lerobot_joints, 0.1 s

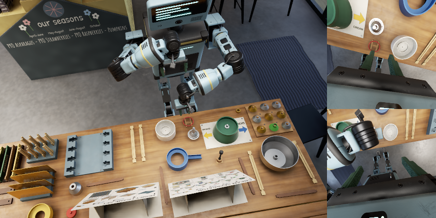R joints 131 22 -67 100 -61 115 -91, 357 -77 494, 0 0 -100, 0 -100 0, 110. L joints 118 5 -104 90 101 -77 83, 435 -44 204, 0 0 -100, 0 -100 0, 40. Torso joints 474. Base. Camera 1235 -229 1469, -56 4 -83, 20 98 -8
{"right_j1.pos": 130.7, "right_j2.pos": 21.9, "right_j3.pos": -67.5, "right_j4.pos": 99.7, "right_j5.pos": -60.6, "right_j6.pos": 114.6, "right_j7.pos": -91.1, "right_grip.pos": 100, "left_j1.pos": 118.0, "left_j2.pos": 4.7, "left_j3.pos": -104.4, "left_j4.pos": 90.1, "left_j5.pos": 100.8, "left_j6.pos": -76.6, "left_j7.pos": 82.7, "left_grip.pos": 36, "t1.pos": 474.5, "forward.pos": 0.0, "left.pos": 0.0, "turn_left.pos": 0.0}

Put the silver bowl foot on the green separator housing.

{"right_j1.pos": 130.8, "right_j2.pos": 22.1, "right_j3.pos": -67.4, "right_j4.pos": 100.0, "right_j5.pos": -60.5, "right_j6.pos": 114.6, "right_j7.pos": -90.9, "right_grip.pos": 100, "left_j1.pos": 118.1, "left_j2.pos": 4.7, "left_j3.pos": -104.4, "left_j4.pos": 90.3, "left_j5.pos": 100.8, "left_j6.pos": -76.6, "left_j7.pos": 82.9, "left_grip.pos": 36, "t1.pos": 474.4, "forward.pos": 22.4, "left.pos": 21.3, "turn_left.pos": -1.1}
